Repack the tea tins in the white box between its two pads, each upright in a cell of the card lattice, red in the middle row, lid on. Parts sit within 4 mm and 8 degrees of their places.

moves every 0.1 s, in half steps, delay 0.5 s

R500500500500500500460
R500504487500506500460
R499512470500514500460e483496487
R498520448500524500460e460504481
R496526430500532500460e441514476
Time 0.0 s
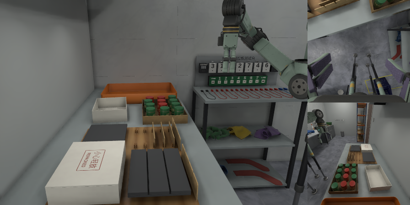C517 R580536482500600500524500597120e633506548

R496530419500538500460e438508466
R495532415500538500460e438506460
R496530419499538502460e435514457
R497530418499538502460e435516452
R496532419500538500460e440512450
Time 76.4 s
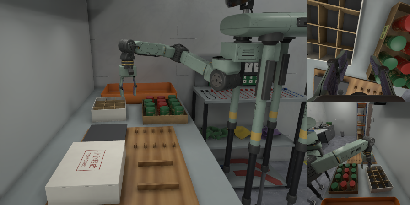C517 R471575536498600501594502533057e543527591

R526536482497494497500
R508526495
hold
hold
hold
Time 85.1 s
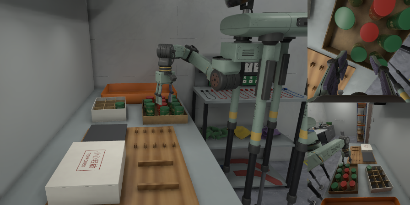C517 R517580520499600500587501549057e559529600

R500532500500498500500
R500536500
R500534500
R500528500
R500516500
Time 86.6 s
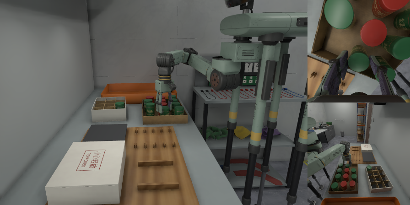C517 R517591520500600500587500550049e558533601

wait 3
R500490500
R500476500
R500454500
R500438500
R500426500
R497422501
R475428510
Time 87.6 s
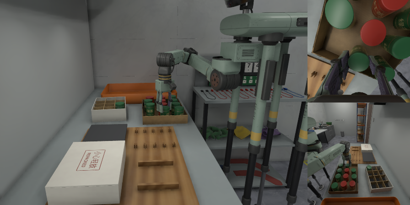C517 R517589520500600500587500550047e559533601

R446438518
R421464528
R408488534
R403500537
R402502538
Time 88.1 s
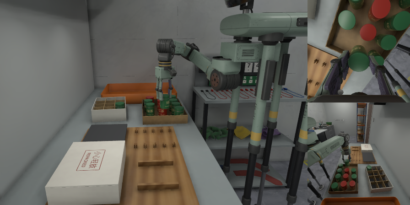C517 R516572521499600500587501550047e560526599

R401502538
R401502538
R401500538
R401500538
R404502535
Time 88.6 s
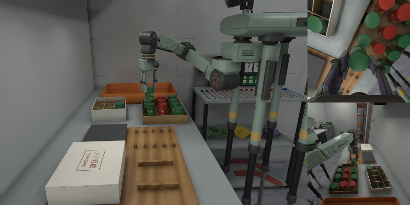C517 R494565529501600499587499550047e553525596

R408504534
R433512526
R457518518
R479514509
R493504502
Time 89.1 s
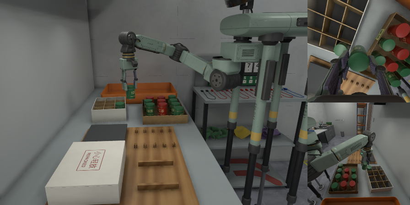C517 R471565537501600499587499550047e541527589

hold
hold
R500518500
R500536500
R500554500
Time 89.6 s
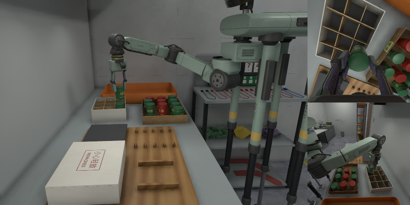C517 R456568543500600500587500550047e533529584

R500558500
R500558500
R500554500
R500542500
R500526500
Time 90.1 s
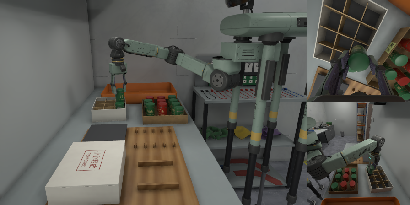C517 R456573543500600500587500550047e533530585

R500510500
R500504500
hold
hold
R500502500500500500510
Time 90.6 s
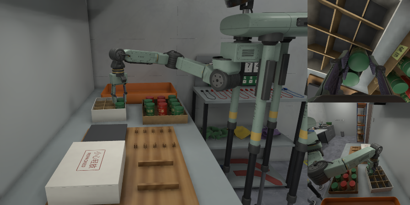C517 R455586543500600500587500550047e534537587

hold
hold
hold
hold
hold
R500484500
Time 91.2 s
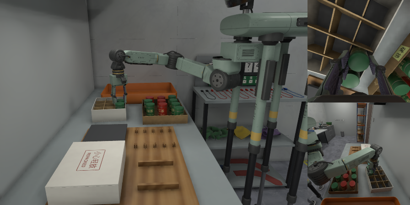C517 R455587543500600500587500550048e534538587

R500460500
R516442504
R543440512
R571458520
R591480525
R600496529e586492549
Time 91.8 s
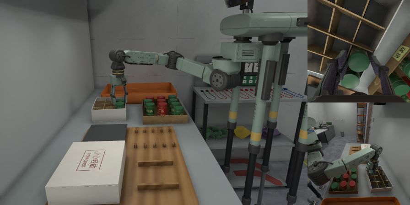C517 R456587543500600500587500550057e534537587

R604502530e599472543
R605504528e603472538
R603510528e600492535
R581522524
R548534516
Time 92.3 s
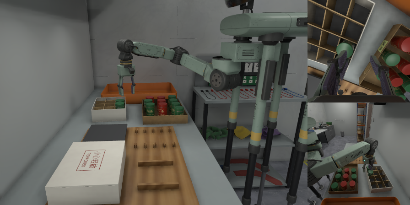C517 R469575547499600500587501550057e544532593

R518530504
R504518500
hold
hold
hold
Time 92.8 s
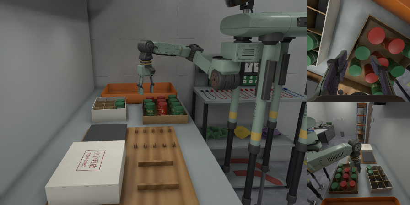C517 R494577554499600500587501550057e569529603

R496512500
R494524500
R494534500
R497536501
R500534500
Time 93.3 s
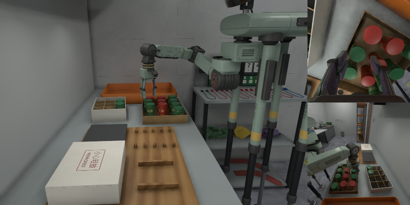C517 R496581554500600500587500550057e571531604

R500526500
R500516500
hold
hold
R500500500500502500486
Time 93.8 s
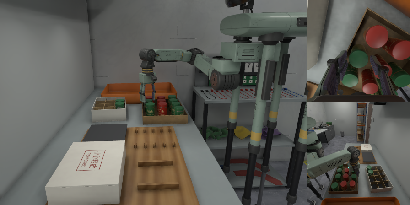C517 R495588554500600500587500550057e570534604

hold
hold
hold
hold
hold
R500500500500500500495
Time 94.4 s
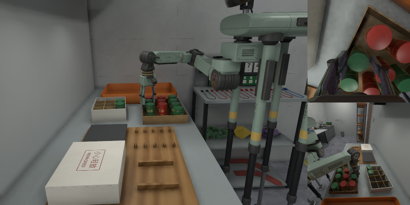C517 R495591554500600500587500549057e570536605

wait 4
R500488500
R500474500
R500454500
R500438500
R500426500
R496422500
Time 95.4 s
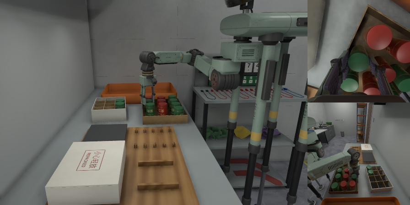C517 R495591554500600500587500549047e570536605

R474428501
R448440502
R421464505
R407488508
R397500508
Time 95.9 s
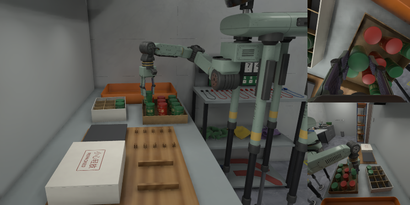C517 R495576555500600500587500549047e570530603

R397502508
R399502507
R405504507
R430512506
R456518505
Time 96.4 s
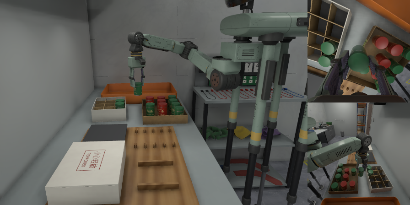C517 R477565556501600499587499549047e557524597

R480514503
hold
hold
hold
hold
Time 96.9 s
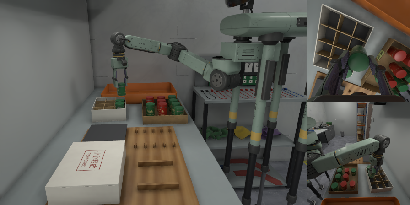C517 R455567557501600499587499549047e539525587

R500516500
R502534501500498500500
R502550501
R500558500
R500560500
R500556500
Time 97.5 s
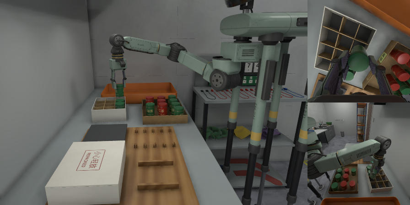C517 R454568557500600500587500549047e537526586

R500538500
R500524500
R500512500
hold
hold
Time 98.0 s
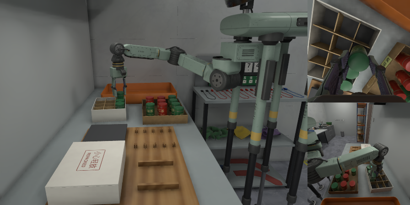C517 R454581557500600500587500550047e538532589

R500500500500500500510
hold
hold
hold
R500496500
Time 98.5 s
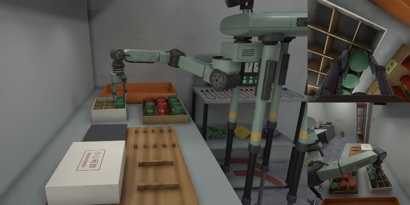C517 R454587557500600500587500550047e538535590

R500474500
R506450500
R531440507500492500500
R563446515500484500500
R590468523500480500500
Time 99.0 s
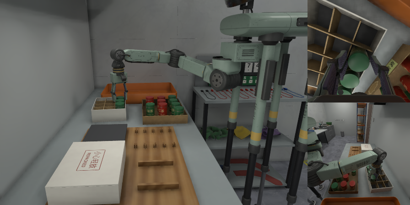C517 R454587557500600500587500550057e538535590

R604490526501476498500
R610500526499474497500
R612502525499472497500
R610502526499474497500
R612502527499474497500e611492524
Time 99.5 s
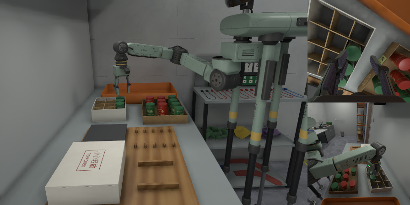C517 R460576559499600500584500555057e543530592

R610500526499474497500e617478514
R614500525499472497500e618492510
R611500524499472497500e613508506
R610502526499474497500e618496493
R608506525499474497500e621498485
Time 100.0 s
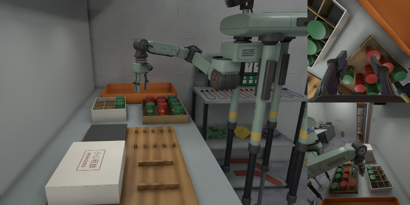C517 R488575566499600500569500572057e569531603

R604512524499476497500
R569526515501484498500
R533538508501492498500
R509528503
hold
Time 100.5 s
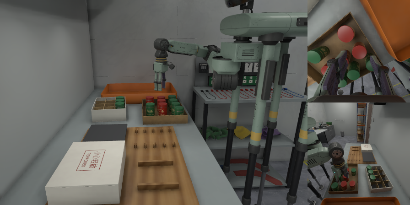C517 R517575573499600500550500587057e600529605

R500500500
hold
R500502500498498499500
R496512500498494499500
R494524500500492500500
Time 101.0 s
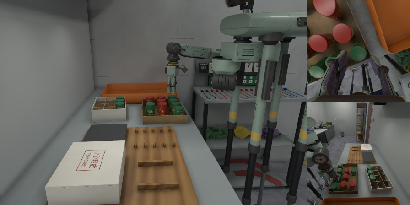C517 R532581576500600500539500592057e617535603

R494534500500492500500
R496536499
R498532499
R500526500
R501516498
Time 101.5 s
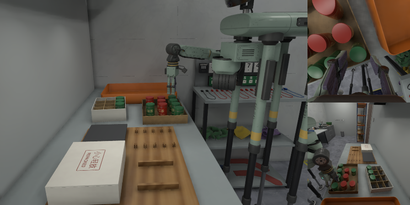C517 R532581576500600500537500593057e616536604

R500506500
hold
R500500500500500500486
hold
R500500500
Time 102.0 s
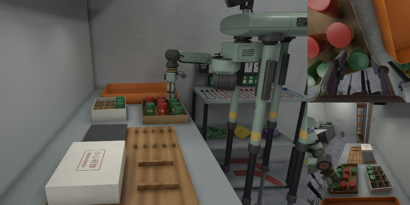C517 R531590576500600499534500594057e616541605

hold
hold
hold
R500500500500500500495
hold
hold
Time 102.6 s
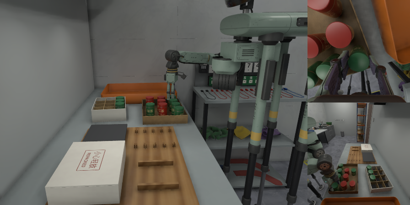C517 R531591576500600500534500594047e616541605

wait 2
R500490500
R500476500
R500454500
R500436500
R500424500e500446489
R496422500e501420479
R470428500500508500500e477418483
R441440497500516500500e441444497
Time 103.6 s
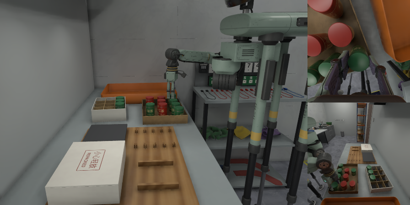C517 R531587576500600500534500594047e616540605

R414464496500522500500e409470509
R400488495500526500500
R391500494502528501500
R389502493501528503500
R393502494501526503500
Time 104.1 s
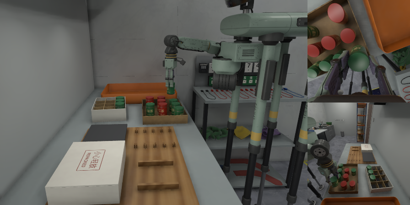C517 R527568576500600500537500593047e614525601

R391500496501528503500
R393500496501528503500
R389500495501528503500e402488470
R389502493501528503500
R391502494501528503500
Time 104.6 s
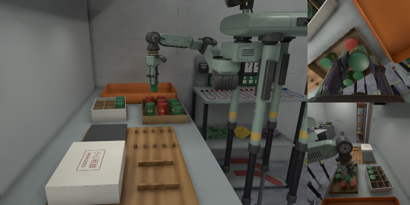C517 R500565574501600499558500582047e588518602

R393502494501528503500
R397504496501528503500
R422512497503520503500
R453518500504512501500
R478514501
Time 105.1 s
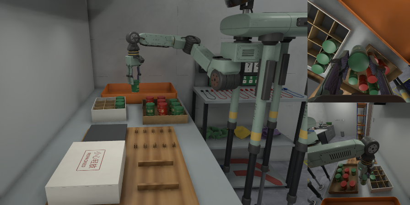C517 R475565573501600499575500566047e561515595

hold
R499502502499500502500
hold
R500502500
R500516500
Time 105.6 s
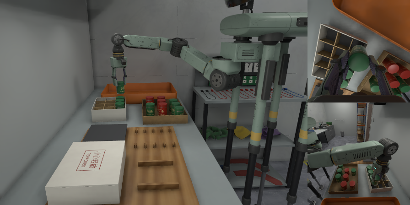C517 R452568571501600500587499550047e541518586

R501534503
R501550503
R499558502
R498558499
R500554500
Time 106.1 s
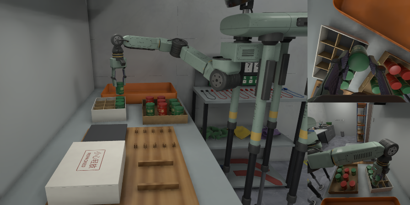C517 R452568572500600500587500550047e540519585

R500540500
R502528501
R500512500
hold
R500500500
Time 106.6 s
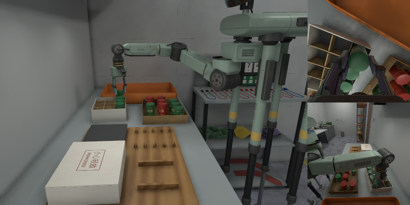C517 R452581572500600500587500550047e541524588

hold
R500500500500500500510
hold
hold
hold
R500496500
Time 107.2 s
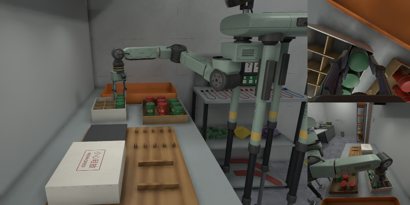C517 R452587572500600500587500550047e541527589

R500474500
R506450500
R532442499500498500500
R565448498500496500500
R591470497500492500500e580482538
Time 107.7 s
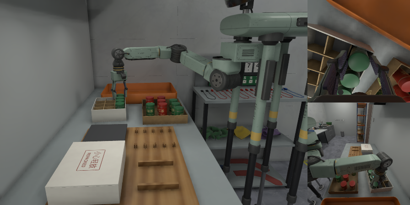C517 R452587572500600500587500550057e541527589

R608488497498490499500e591504549
R613500499499490497500e598508545
R614502498499492497500e600500535
R613506495499492497500e598502528
R606514497499490497500e592506522
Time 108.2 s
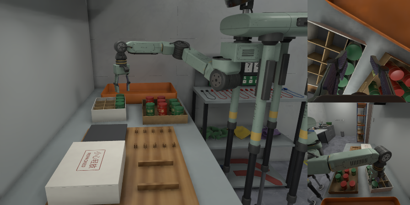C517 R458576572500600500586500551057e547521591

R571528499
R535538498
R510528497
hold
hold
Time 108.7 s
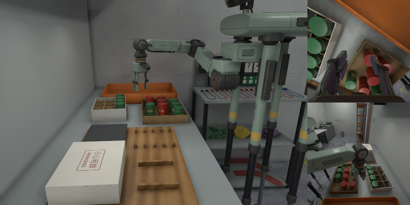C517 R487575571499600500582501558057e572521601

hold
R499512502
R499524502500498500500
R499534502
R500536500
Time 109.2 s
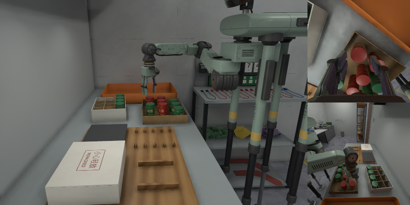C517 R497581571500600500580500560057e581524604

R500534500
R500528500
R500516500
hold
hold
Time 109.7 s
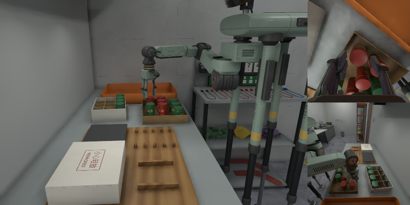C517 R497585571500600500579500561057e581526604

R500500500500500500486
hold
hold
hold
hold
hold
